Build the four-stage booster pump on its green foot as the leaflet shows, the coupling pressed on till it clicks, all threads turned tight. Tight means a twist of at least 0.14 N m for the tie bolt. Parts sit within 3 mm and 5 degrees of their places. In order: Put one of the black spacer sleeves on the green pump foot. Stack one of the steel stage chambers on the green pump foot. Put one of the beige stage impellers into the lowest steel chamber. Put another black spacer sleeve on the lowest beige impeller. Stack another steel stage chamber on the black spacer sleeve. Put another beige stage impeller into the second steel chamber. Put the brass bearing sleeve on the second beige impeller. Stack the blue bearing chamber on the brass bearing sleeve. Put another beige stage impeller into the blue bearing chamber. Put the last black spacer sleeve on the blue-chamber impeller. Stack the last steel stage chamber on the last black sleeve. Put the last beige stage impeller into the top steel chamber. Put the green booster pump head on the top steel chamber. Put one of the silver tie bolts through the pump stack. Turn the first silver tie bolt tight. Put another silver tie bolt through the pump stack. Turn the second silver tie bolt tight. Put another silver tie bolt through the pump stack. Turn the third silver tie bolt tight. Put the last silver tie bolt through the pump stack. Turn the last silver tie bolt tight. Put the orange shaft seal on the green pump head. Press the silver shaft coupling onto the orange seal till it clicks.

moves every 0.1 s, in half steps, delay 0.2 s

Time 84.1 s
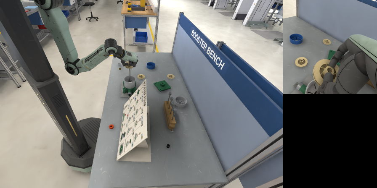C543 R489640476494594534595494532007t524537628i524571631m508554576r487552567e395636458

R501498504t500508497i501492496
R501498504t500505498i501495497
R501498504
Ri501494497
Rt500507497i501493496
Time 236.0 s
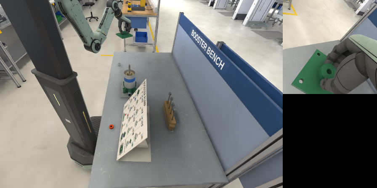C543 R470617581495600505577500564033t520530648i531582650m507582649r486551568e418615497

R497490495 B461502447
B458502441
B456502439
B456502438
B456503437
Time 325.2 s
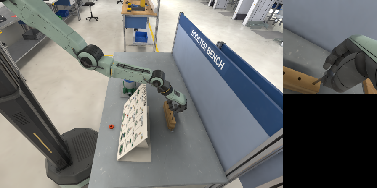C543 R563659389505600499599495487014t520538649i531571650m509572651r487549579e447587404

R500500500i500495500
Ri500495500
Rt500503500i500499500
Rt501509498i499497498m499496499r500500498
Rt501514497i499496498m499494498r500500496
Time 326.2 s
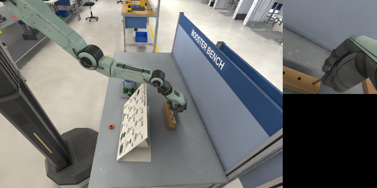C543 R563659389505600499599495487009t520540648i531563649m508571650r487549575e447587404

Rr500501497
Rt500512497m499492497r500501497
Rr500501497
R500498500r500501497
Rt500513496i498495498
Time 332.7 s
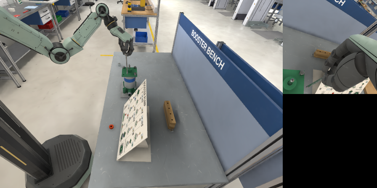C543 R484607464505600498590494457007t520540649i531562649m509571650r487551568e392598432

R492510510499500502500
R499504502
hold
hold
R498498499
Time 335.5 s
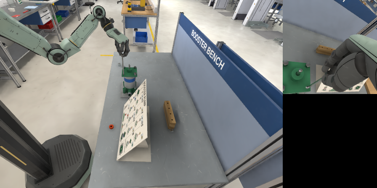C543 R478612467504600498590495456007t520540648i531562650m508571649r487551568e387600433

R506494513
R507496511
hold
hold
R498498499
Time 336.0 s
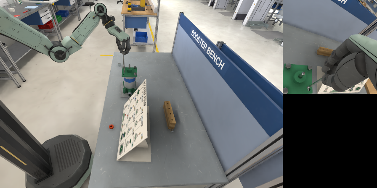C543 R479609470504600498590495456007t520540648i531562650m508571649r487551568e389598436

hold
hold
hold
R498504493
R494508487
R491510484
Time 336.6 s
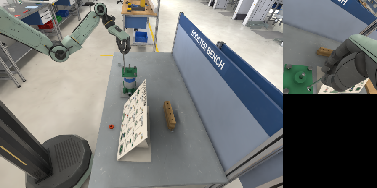C543 R479609470505600498590495456007t520540648i531562650m508571649r487551568e389597436

R492508485
R496508492
R499508497t499515495
R500508500
R500508500
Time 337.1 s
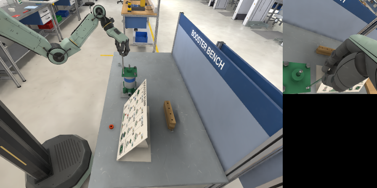C543 R478611467505600498590495456007t520540648i531563650m508571649r487551568e387600433

R500508500
R500508500
hold
hold
hold
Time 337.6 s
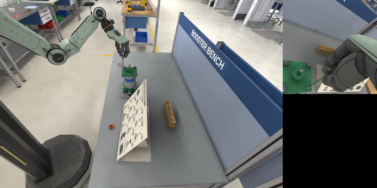C543 R478614467504600498590495456007t520540648i531562650m508571649r487551568e386601433

R501512498
R499526496502500501500
R499538496504500501500
R501548496
R501554496502500501500
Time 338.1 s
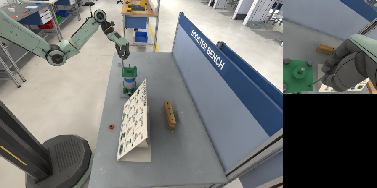C543 R478618467504600499590496456007t520540648i531562650m508571649r487551568e386602432

R501558496
R501560498503500499500
R501560498503500499500
R499556497502500501500
R498550499
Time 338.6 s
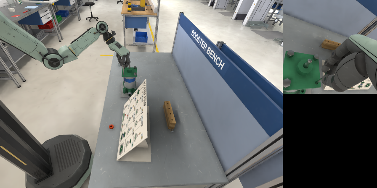C543 R478634466504600501590497456007t520540648i531562650m508571649r487551568e382605428

R500540500
R500530500
R500522500
R500516500
R500512500
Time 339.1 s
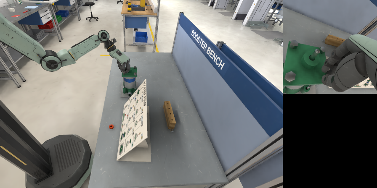C543 R478646466503600501590498456007t520540648i531562650m508571649r487551568e379607426

R500512500
R500510500
R500506500
hold
hold
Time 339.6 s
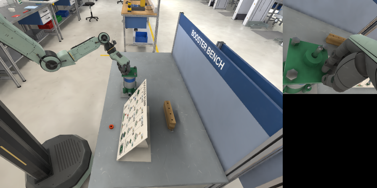C543 R478649466503600501590497456007t520540648i531562650m508570649r487551568e379608425

Rt499508498i500499499m499494498
R500504500499500502500t500501500i500501500m500500501
R500504500499500504500t500499500m500501500
R500502500499500504500
R499500502499500504500t500499500i500501500m500501499
R499498502499500504500t500499500i500502500
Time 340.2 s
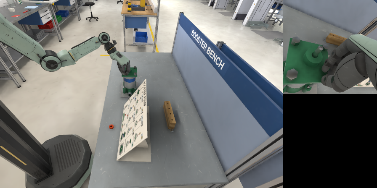C543 R478649466502600501590498456010t520538649i531563650m508572650r487551568e379607426

Rt500495500i500506500m500505500r500500501
Rt500493500i500512500m500509500r500498505
Rt500495500i500513500r500497508
Rt500499500m500503500r500497508
R503500499m500499500r500499506
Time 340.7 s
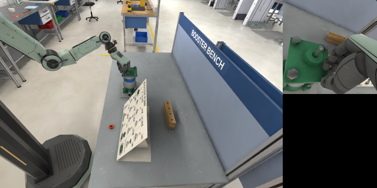C543 R478648466500600500590500456024t520533649i531572650m508579649r487550571e380607426

R518498498m500497500r500500504
R533494496t500501500
R539496492
R535498484r500500501
R522500474t499506499
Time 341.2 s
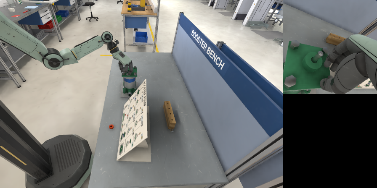C543 R482648466500600500590500456030t519530649i531578650m508579649r487548579e383605427

R506500464t497507499
R487500464t494505499
R471500473t492501499
R464502494t494497500
R466504514t497495500
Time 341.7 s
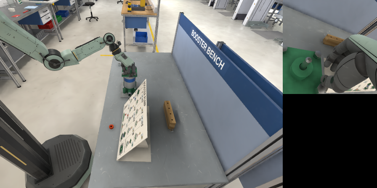C543 R486648459500600500590500456021t521539648i531578650m508579649r487548580e385605425

R480502527t500496501
R495502534t503495501
R513500532t505495502
R528500524t508499501
R535500508t509503500
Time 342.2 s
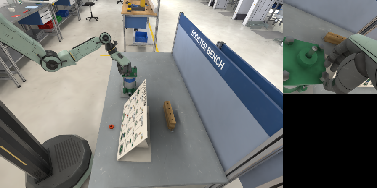C543 R480648463500600500590500456028t513532648i531578650m508579649r487548580e380607425

R535500491t507507499
R524500472t503509499
R508498463t500509499
R488498466t497507499
R472500476t494502499
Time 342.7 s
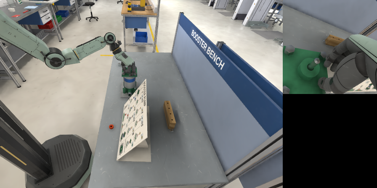C543 R487648463500600500590500456027t526533649i531578650m508579649r487548580e386604427

R467502493t493498500
R467504510t493494501
R477504526t496491502
R492504537t499489503
R511502535t503489503
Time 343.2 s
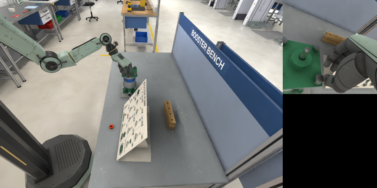C543 R480648460500600500590500456018t517542647i531578650m508579649r487548580e381607423

R526500528t507494502
R535500510t509500500
R535500491t507505499
R524500472t505508499
R508498463t501509499
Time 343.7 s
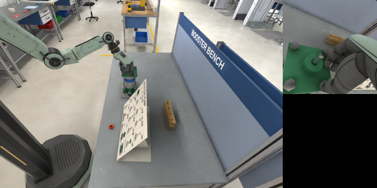C543 R484649466500600500590500457035t520525650i531578650m508579649r487548580e384604427

R489498465t497509499
R474502472t492505499
R465504490t490499500
R465504509t491494501
R476504528t495492501
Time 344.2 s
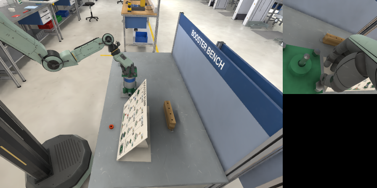C543 R485648459500600500590500456019t525541647i531578650m508579649r487548580e383606424

R492504537t499490502
R511502535t502491502
R527500526t507495501
R535500508t508500500
R535498489t508505500
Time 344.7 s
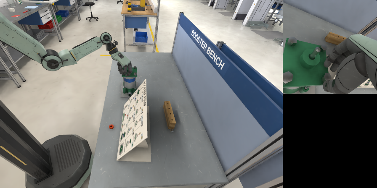C543 R481649465500600500590500456032t512528649i531578650m508579649r487548580e381606426

R524498472t505509499
R510500463t501512499
R489500465t496511498
R472500471t492506499
R463502490t491500500
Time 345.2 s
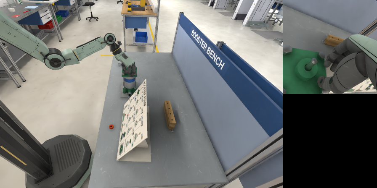C543 R487649462500600500590500456025t528535648i531579650m508579649r487548580e385604426

R463504509t493496501
R476504528t496493502
R494502538t499491502
R513500536t502491502
R529500527t507495501
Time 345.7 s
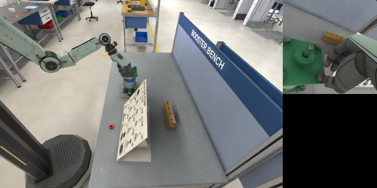C543 R479649461500600500590500456021t513538648i531578650m508579649r487548580e380608424

R537500508t509500500
R537498489t508505500
R528498474t509512499
R517498463t506519498i500499500m500499500
R496500463t498526496i499495499m500495499r500501497
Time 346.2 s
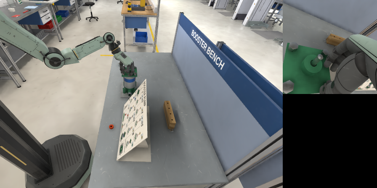C543 R485649465499600500590500457042t518517650i531578650m508579649r487548580e385604427

R478500465t493528493i499491497m499492497r500500496
R462502481t492518495i499492498m499492497
R461498508t496490502i501505501m500505501r500500503
R478500528
R497502539m501507503r500500503
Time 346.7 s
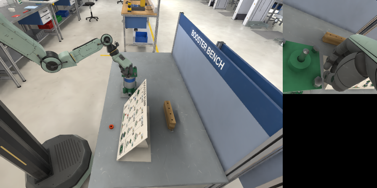C543 R481649458500600500590500456001t522551644i530570648m507571647r487548576e381607423

R512506540t502484504
R524506535t508481505
R530506525t513480506
R532508511t517482506
R523510495t521485505
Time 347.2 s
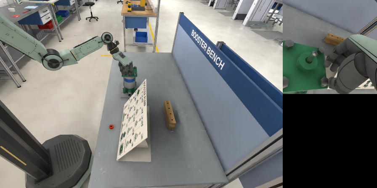C543 R482648463500600499590500456017t504542645i531578650m508579650r487548580e383605426

R512512483t526490504
R492512478t529495503
R477514482t530500501
R466514499t525502500
R464514519t519500500
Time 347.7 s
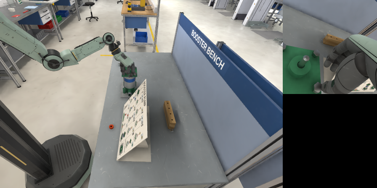C543 R485647458499600500590501457033t517526650i531578650m508579650r487548580e384605424

R473510548t513496500
R486508565t511489502
R493510557t513483503
R496510543t518479505
Rt522476505
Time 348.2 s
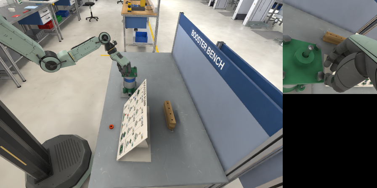C543 R479647462500600499590500456014t516546645i531578650m508579650r487548580e380607424

Rt505490502
R505500497t489504499
R502496488t486509499
R501490490t489508498
R500482500
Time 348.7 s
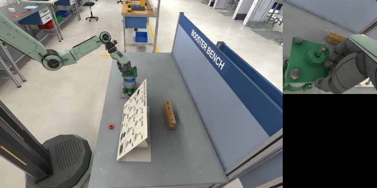C543 R478649467500600500590500457032t528527650i531578650m508579650r487548580e380607427

hold
R499510504t499501500
R499518502
hold
hold
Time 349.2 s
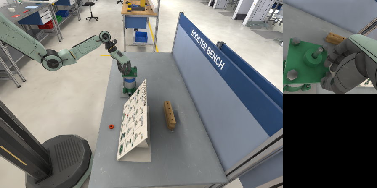C543 R478648466500600500590500456026t520533648i531578650m508579650r487548580e380607426

R498500499
hold
R500502500499496497500m500499500
R500502500496488492500t500506499i499498500m500496499r500500499
R497502501496488492500t500501500i500499500m500498500r500500501
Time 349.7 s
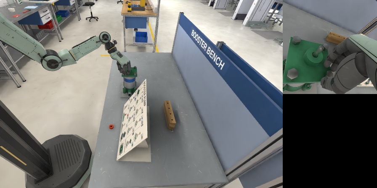C543 R478649466500600500590500457026t520534649i531578650m508579650r487548580e380607426

R497500501497494495500t500504500i500496500m500496500r500500501
Rt500503500i500496500m500496500
Rt500503500i500496500m500495500
R500500500t500503500i500496500m500495500r500500499
Rt500499500i500496500m499500500
